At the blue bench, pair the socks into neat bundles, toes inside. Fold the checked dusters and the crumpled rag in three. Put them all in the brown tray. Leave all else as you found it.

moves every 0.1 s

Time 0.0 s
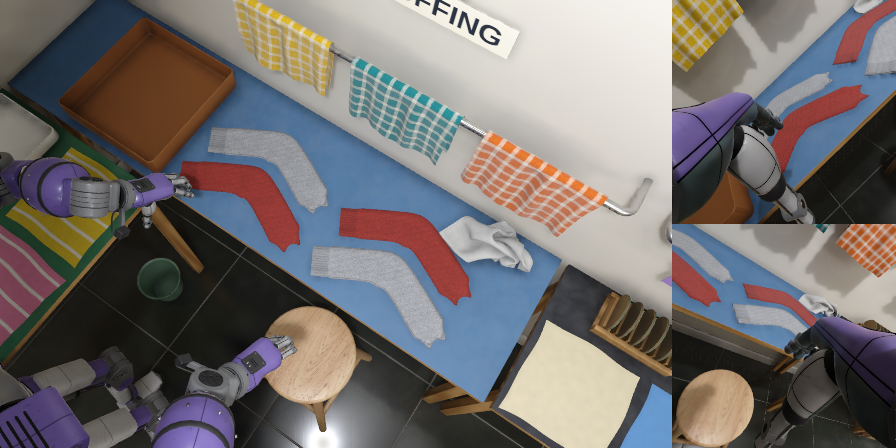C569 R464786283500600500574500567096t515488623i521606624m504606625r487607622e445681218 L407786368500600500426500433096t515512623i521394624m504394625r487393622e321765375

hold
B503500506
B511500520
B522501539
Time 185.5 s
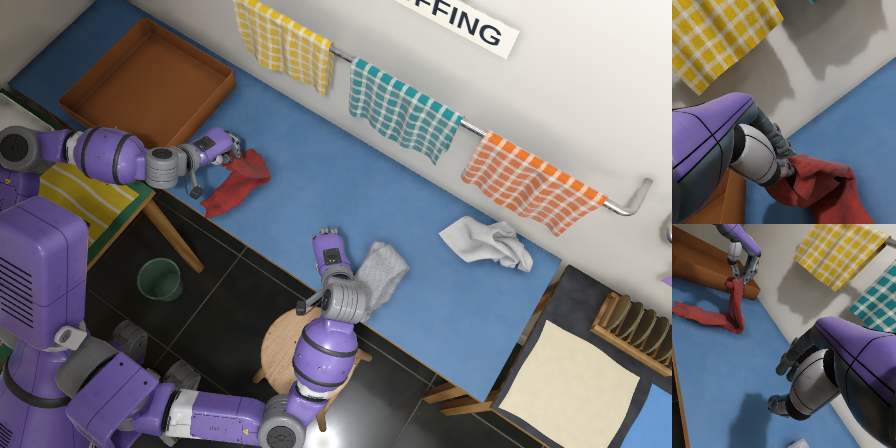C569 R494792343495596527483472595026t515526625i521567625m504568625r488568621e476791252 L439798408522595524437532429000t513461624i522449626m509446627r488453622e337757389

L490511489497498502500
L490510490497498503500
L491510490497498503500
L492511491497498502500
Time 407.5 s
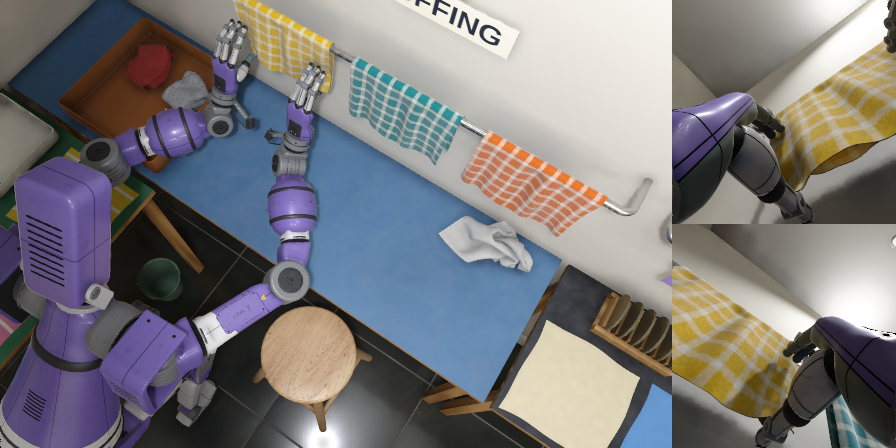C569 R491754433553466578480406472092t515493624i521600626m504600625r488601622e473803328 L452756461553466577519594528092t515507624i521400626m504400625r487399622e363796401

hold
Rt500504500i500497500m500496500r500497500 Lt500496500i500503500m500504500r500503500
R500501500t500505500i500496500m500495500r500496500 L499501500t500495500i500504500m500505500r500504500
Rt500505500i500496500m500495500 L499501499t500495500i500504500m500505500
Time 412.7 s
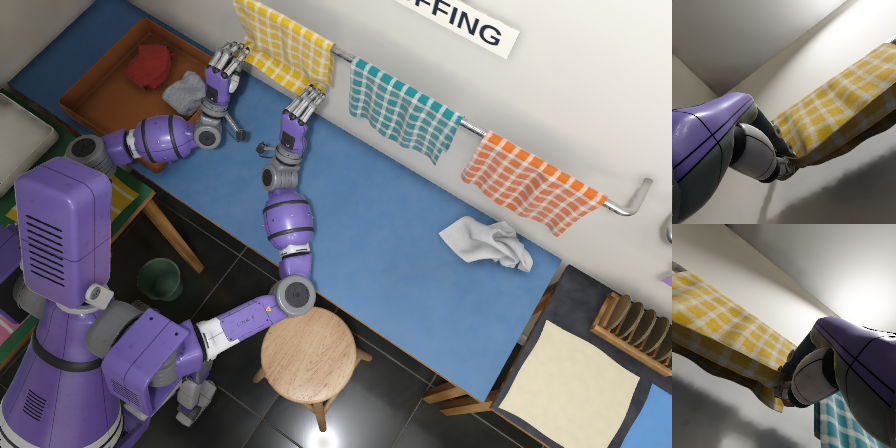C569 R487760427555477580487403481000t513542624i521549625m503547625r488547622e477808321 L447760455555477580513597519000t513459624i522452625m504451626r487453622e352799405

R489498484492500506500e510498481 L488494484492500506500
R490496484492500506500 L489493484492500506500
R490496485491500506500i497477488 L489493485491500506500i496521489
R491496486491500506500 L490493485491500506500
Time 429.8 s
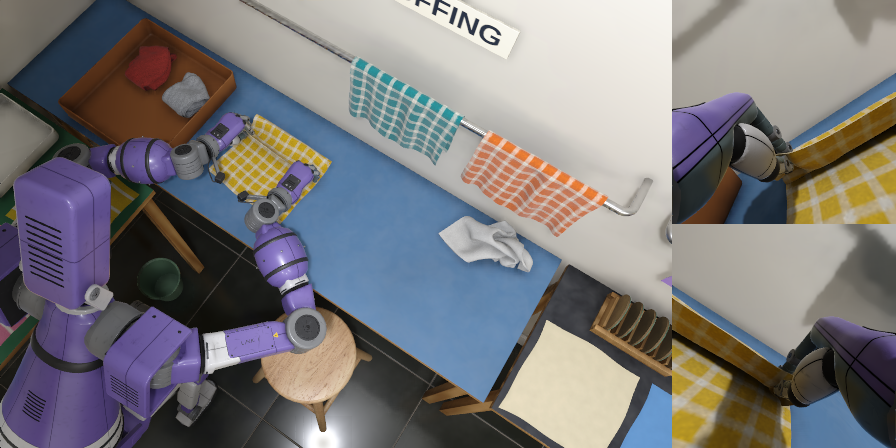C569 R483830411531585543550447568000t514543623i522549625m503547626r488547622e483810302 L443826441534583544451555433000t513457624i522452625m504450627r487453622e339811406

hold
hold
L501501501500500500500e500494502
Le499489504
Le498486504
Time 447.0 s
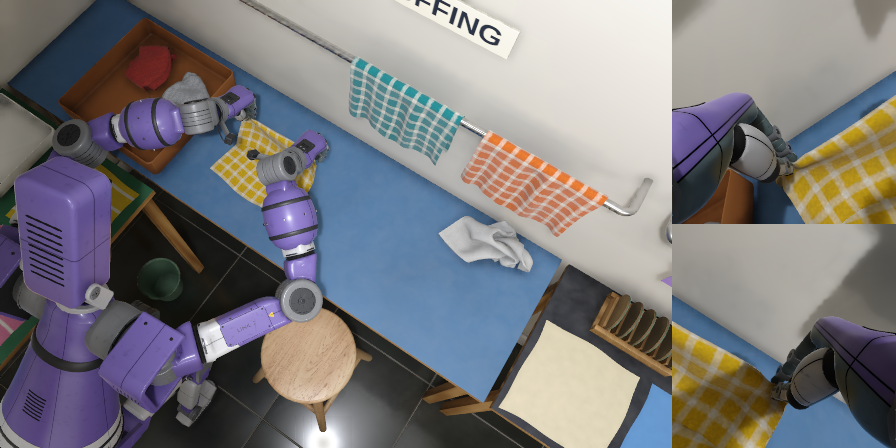C569 R486809415513597519556478580000t515538625i521550626m503548626r488547621e482794317 L446809444513597519445523420000t513459624i521451625m503451626r487453622e352783406

R491473489505500496500 L490474488505500497500
R491475490505499497500 L490475488505500497500
R491474490505499497500 L490475489504501497500
R490474491504500497500 L489474490504500497500
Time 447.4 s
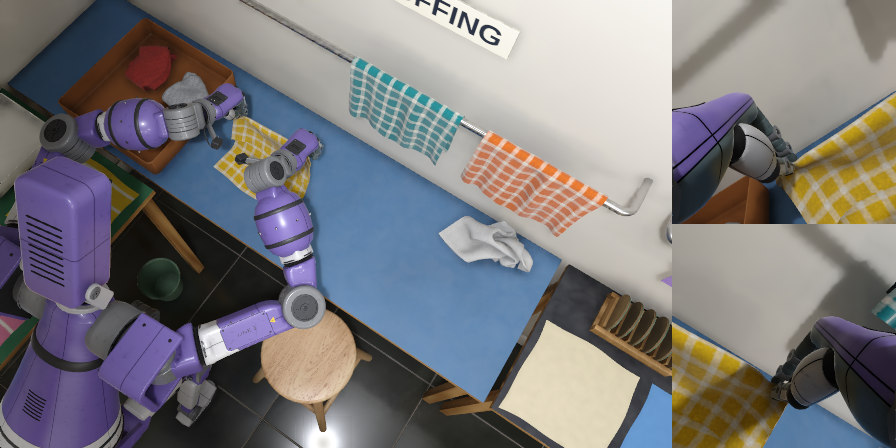C569 R483798411517595526554469578000t515538625i521550626m503548626r488547621e483791313 L442798439517595526446532422000t513459624i521451625m502450626r487453622e346779408

R489475492504500497500 L489474491504500497500
R488474493504499498500 L488473492504500497500e488487501
R487473493503499498500 L486473493503500498500e488485500
R485472494503499498500 L485472494503500498500
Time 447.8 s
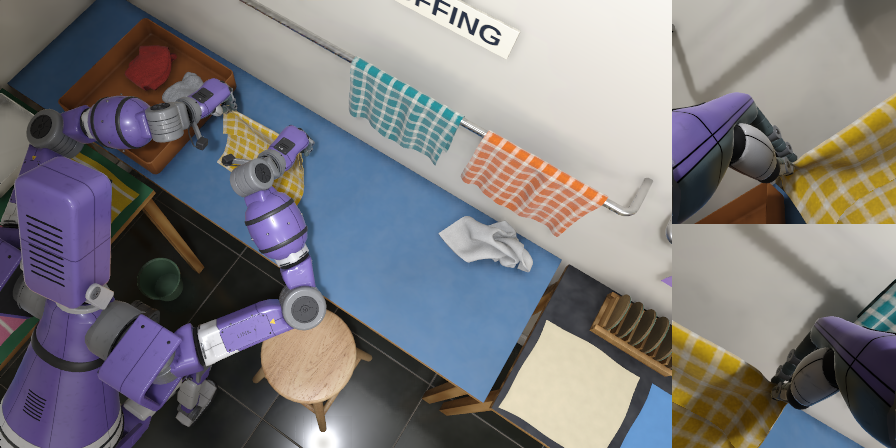C569 R478787408521593531552463577000t515539625i521550626m503548626r488547621e484787313 L437787436521593531447538424000t513459624i521451625m502450626r487453622e341774408

R484471496503499498500 L484472496503500498500
R482474497503499498500 L482474497503500498500
R482474498503499498500 L483475498503500498500
R481476499503499497500 L482476499503500498500
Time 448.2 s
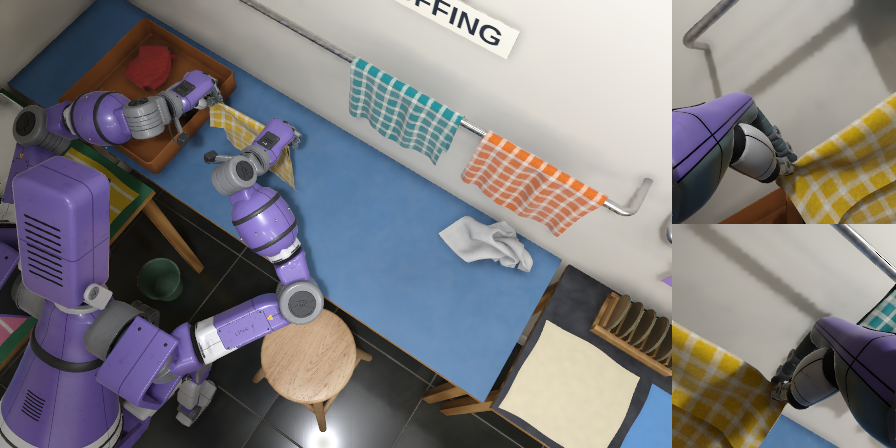C569 R472777407523591535550458576000t515539625i521550626m503548626r488547621e482782315 L431777435524591535448542426000t513459624i521451625m502450626r487453622e335771408

R481478500503499497500 L481478500503500498500
R481482501503499498500 L481481502503500498500
R481484503503498499500e498495506 L480484503503500499500e481493499
R479485505502498499500e493489512 L479485505502500499500
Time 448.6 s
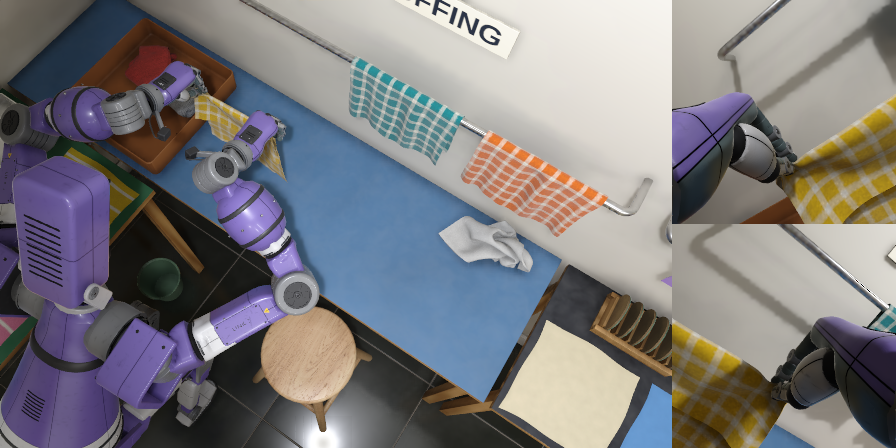C569 R463768407525588540547453575000t515539625i521550626m503548626r488547621e480778320 L422768435527588539450548428000t513459624i521451625m502450626r487453622e328768408

R477485508501499499500e490485515 L477485508501500499500
R475484511502499499500e487486518 L476485511501500499500
R475487512502499499500 L474487512502500499500
R473488513502498499500 L473487513502500499500
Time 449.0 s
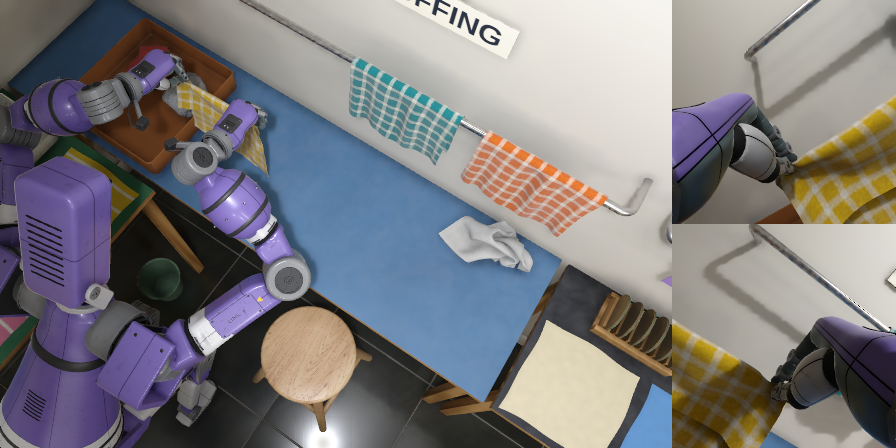C569 R453762411525587543545450574000t515539625i521550626m503548626r488547621e475773327 L412762439528587541450550429000t513459624i521451625m502450626r487453622e319767408

R472490514 L472490514501500499500
R472491515502498499500 L472491515501500499500
R476493513 L476494513501500499500
R486496508 L486496508501500499500
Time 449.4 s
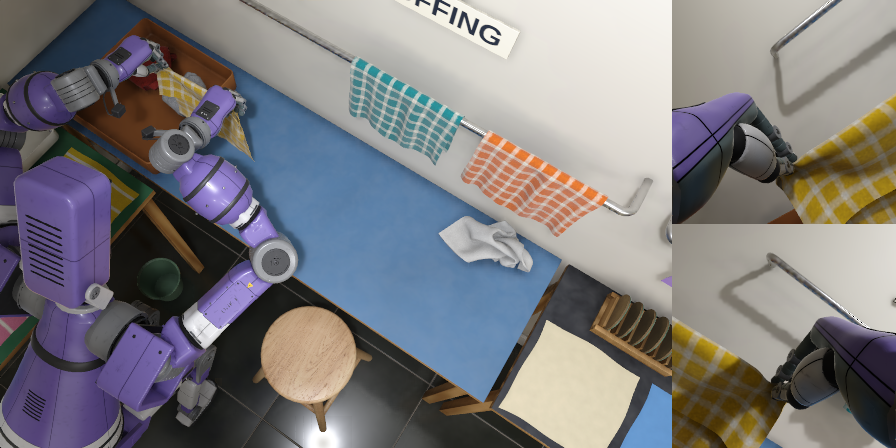C569 R442758417526586545542448574000t515539625i521550626m503548626r488547621e468770335 L401758445529586543451552430000t513459624i521451625m502450626r487453622e310769407

L495499503
hold
hold
hold
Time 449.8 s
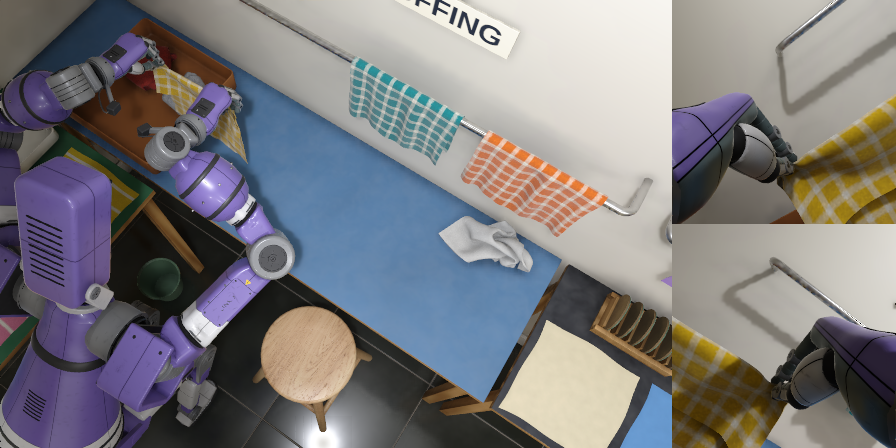C569 R441758418525585545543448574000t515539625i521550626m503548626r488547621e467769336 L400758446530585543451552430000t513459624i521451625m502450626r487453622e309769407

R498500501 L498500501
R489500505501499499500 L490500505
R479499510e488494511 L480499510501500500500
R473499513e482490514 L473499513
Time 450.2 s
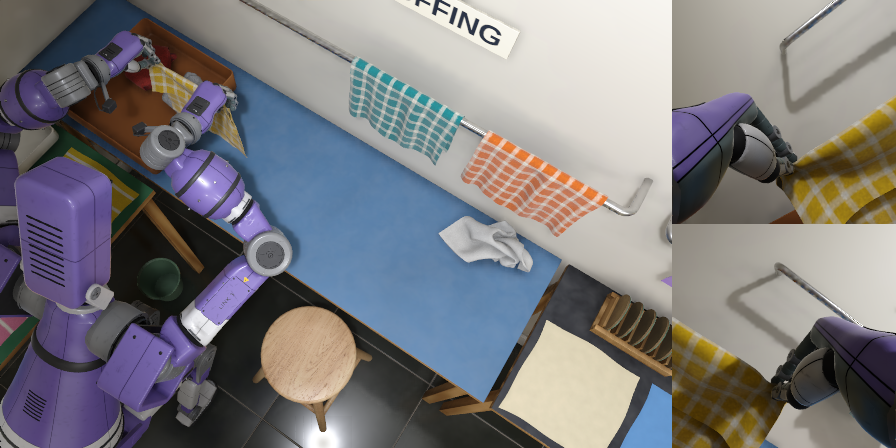C569 R437758420526585546541447574000t515539625i521550626m503548626r488547621e465768338 L396757448529585544451553430000t513459624i521451625m502450626r487453622e306770406

R473499514500499500500 L472499514e478502493
R474500514 L474499514
R474499515 L474499515
R473499515500499500500 L473500515
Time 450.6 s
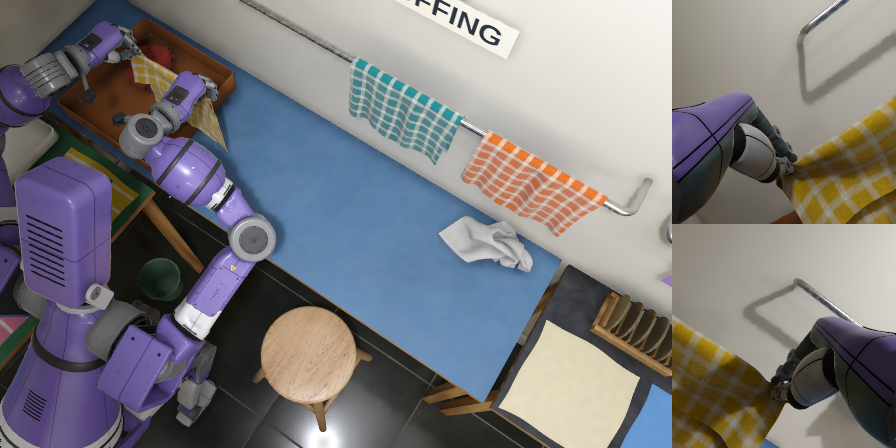C569 R426757426525585546541447575000t515539625i521550626m503548626r488547621e457765344 L385757454529585544451553431000t513459624i521451625m502450626r487453622e298772403

R473499515500498500500 L473500516
R473500514 L473499515
R474500514501499500500 L473499514
R474500514501499500500 L473500513
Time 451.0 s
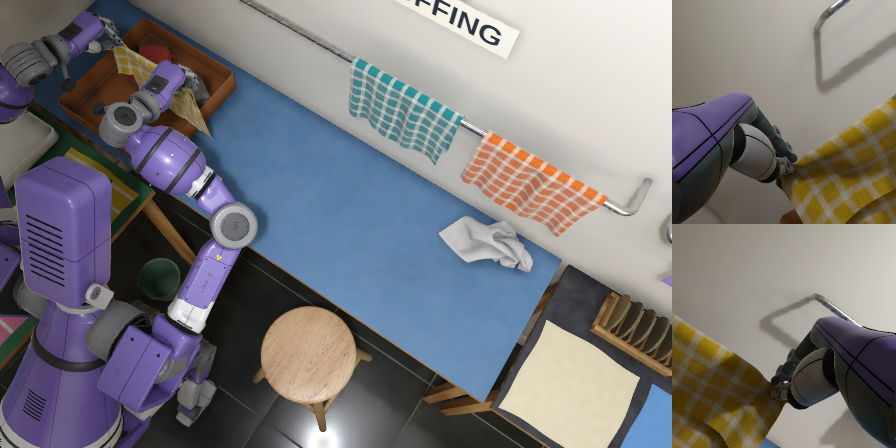C569 R415757432524585547540447575000t515539625i521550626m503548626r488547621e447764350 L374757460530585544451553431000t513459624i521451625m502450626r487453622e291774401

R473499513501498500500e478493509 L473501513
R472499512e478488506 L473500513
R473500511500499500500e480484502 L473499512
R473502511499499500500e478482501 L472501511
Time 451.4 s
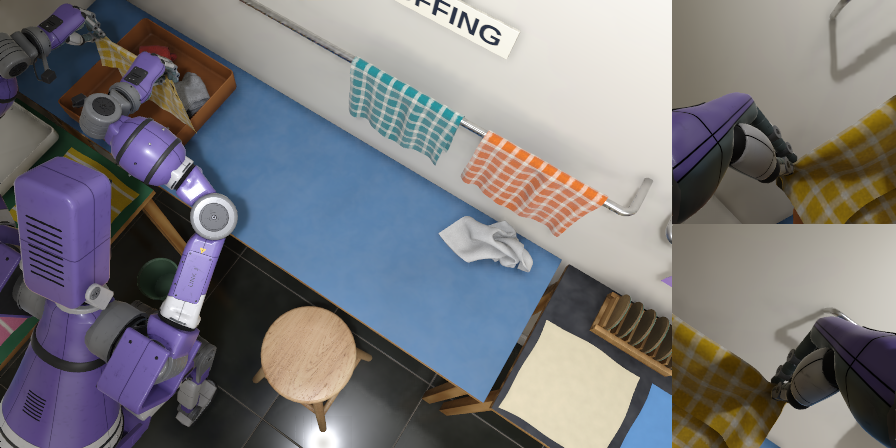C569 R405757437524585547538447576000t515539625i521550626m503548626r488547621e438760353 L364757465530585544451553430000t513459624i521451625m502450626r487453622e286776398

R471501511499498500500e476481500 L471502511499500500500
R469503510e474482500 L469505511
R468506510500498501500e472482500 L469506511499500501500
R469508509499498501500e472484499 L469508509
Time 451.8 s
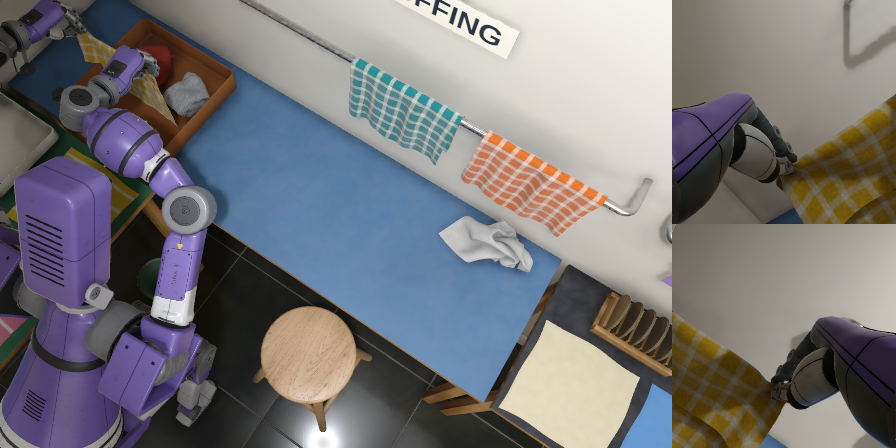C569 R391759442522586547537448577000t515539625i521550626m503548626r488547621e427752353 L350758470529586543451552430000t513459624i521451625m502450626r487453622e281777395

R471510505e476492500 L470510505499500501500
R476510500499499501500e483499502 L475511500499500501500
R479512495499499501500 L479512495498500501500
R484514491498499501500 L484514491498500501500
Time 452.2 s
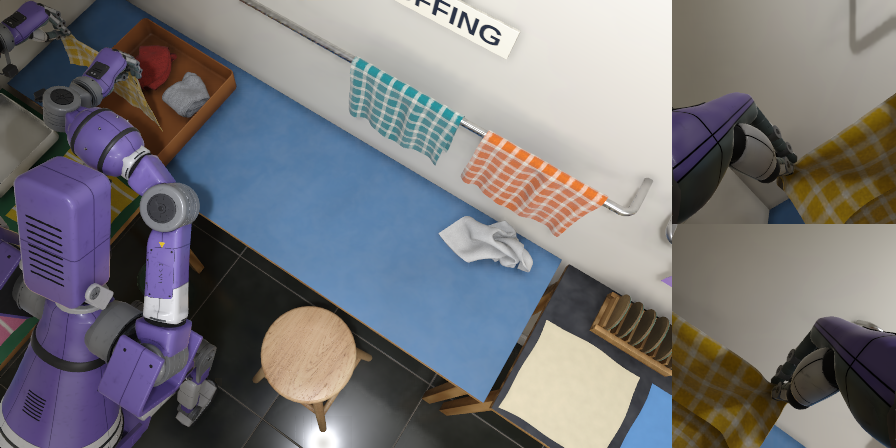C569 R381763442521587545536450579000t515539625i521550626m503548626r488547621e419750354 L339763470528587541450550429000t513459624i521451625m502450626r487453622e275779390

R487515489498499501500 L487515489498500501500
R490514490498500501500 L490514490498499501500
R493512492498500501500 L493511492498500501500
R496507495 L497507495
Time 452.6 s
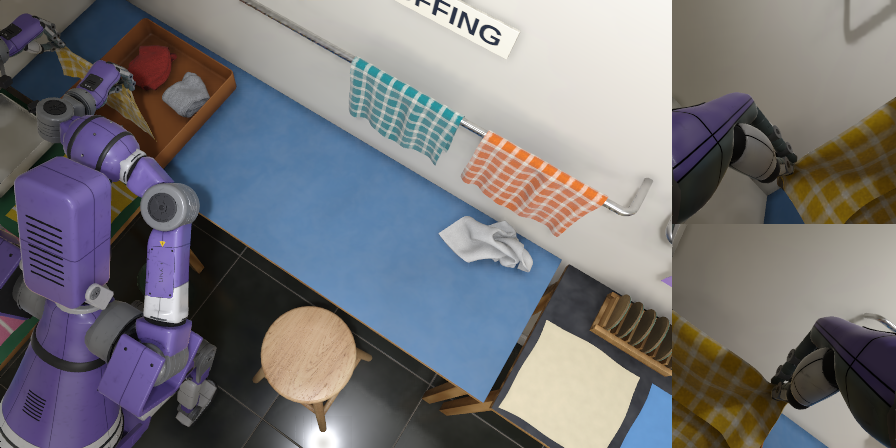C569 R376769438519588543536453580000t515539625i521550626m503548626r488547621e419752355 L335769466527588539450547428000t513459624i521451625m502450626r487453622e269781385

hold
hold
hold
hold
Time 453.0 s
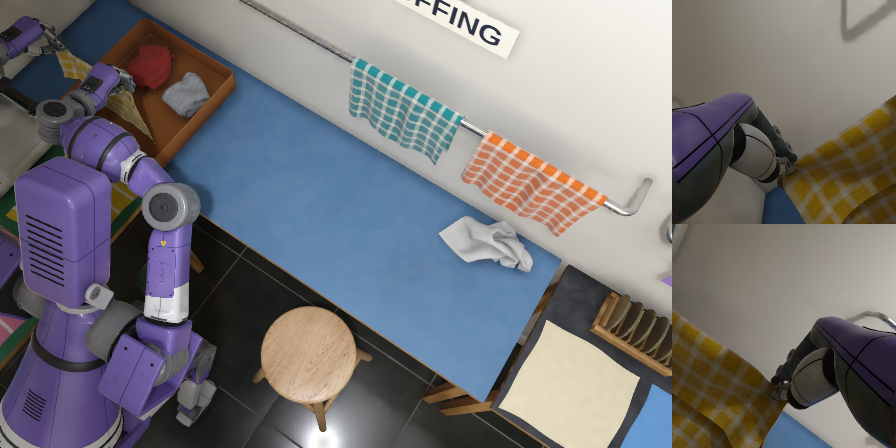C569 R376769438519588543536453580000t515539625i521550626m503548626r488547621e419752355 L335769466527588539449547428000t513459624i521451625m502450626r487453622e269781385

hold
hold
hold
hold
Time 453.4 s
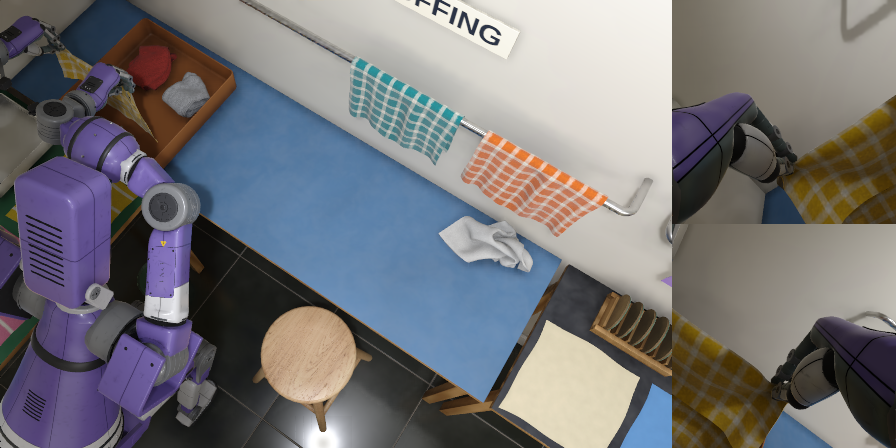C569 R376769438519588543536453581000t515539625i521550626m503548626r488547621e419752355 L335769466527588539449547428000t513459624i521451625m502450626r487453622e269781385

hold
hold
hold
hold
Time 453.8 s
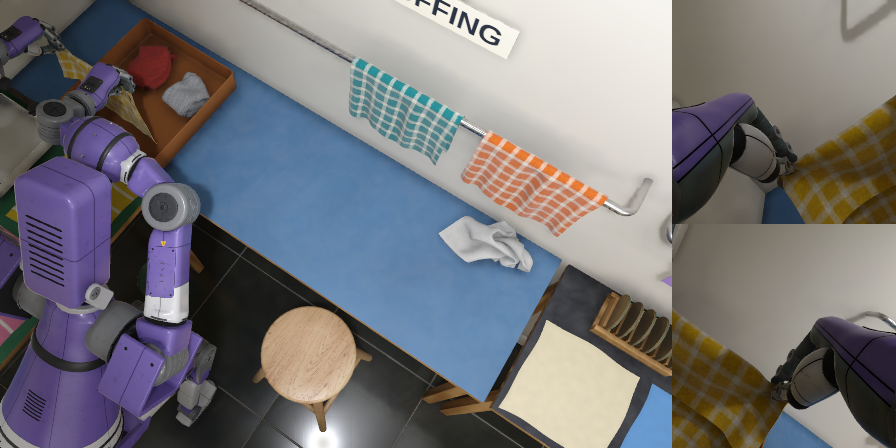C569 R376769438519588543536453581000t515539625i521550626m503548626r488547621e419752355 L335769466527588539449547428000t513459624i521451625m502450626r487453622e269781385

hold
hold
hold
hold
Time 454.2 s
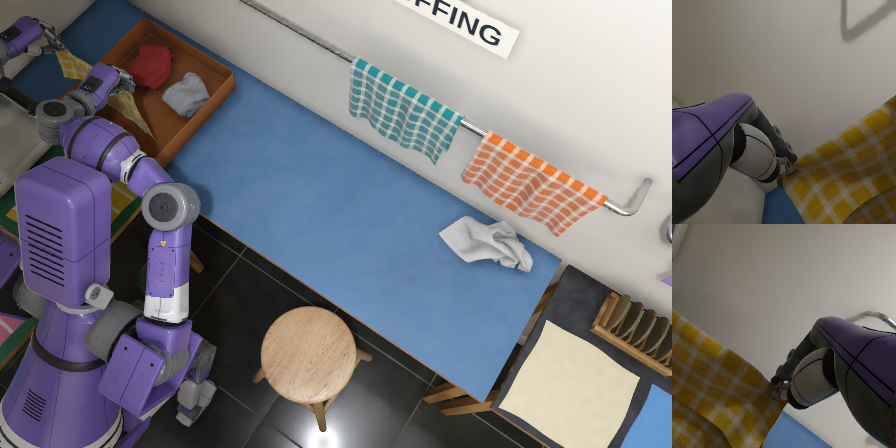C569 R376769438519588543536453581000t515539625i521550626m503548626r488547621e419752355 L335769466527588539449547428000t513459624i521451625m502450626r487453622e269781385

hold
hold
hold
hold
hold
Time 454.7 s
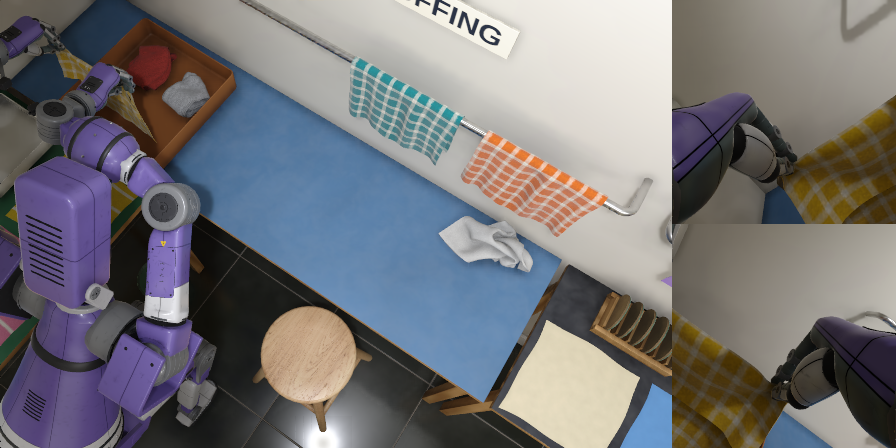C569 R376769438519588543536453581000t515539625i521550626m503548626r488547621e419752355 L335769466527588539449547428000t513459624i521451625m502450626r487453622e269781385

hold
hold
hold
R498503496 L497503497500499501500
R495506492499500500500 L494506493499499501500
